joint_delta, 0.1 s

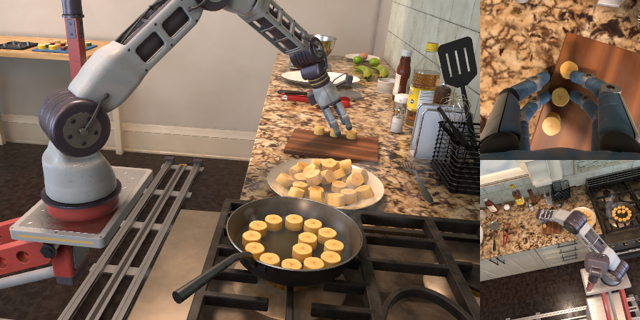R joints -41 44 80 -29 33 142, 907 450 960, 49 8 -87, 17 -98 1, 29, tips 18 -23 147, 18 23 146, -18 23 146, -18 -24 146. Torso joints 397. Base. Camera 742 -868 1398, -10 91 -40, 99 12 3

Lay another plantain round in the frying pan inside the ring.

R500496498504505495497t500501500i500499500m500499500r500501500 B500500500
